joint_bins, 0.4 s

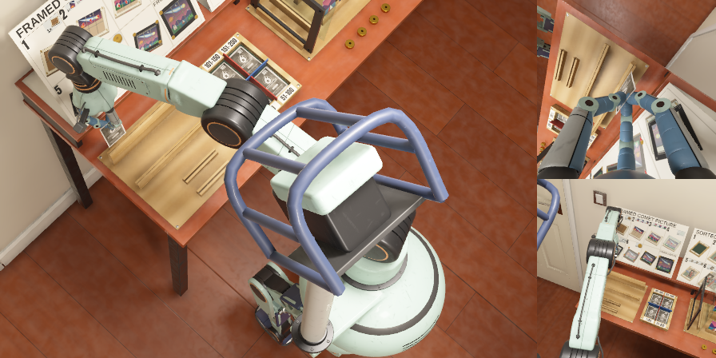R joints -26 50 47 0 88 16, 529 278 150, -23 -4 -97, 96 16 -23, 0, tips 0 -9 146, 6 4 146, -6 3 146. Torso joints 248. Base. Camera -124 543 1675, 20 -29 -94, -63 -77 10

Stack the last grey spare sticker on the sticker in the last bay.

139 97 186 126 96 116 0 128 128 128 128 128 128 128 128 128 128 128 128 128
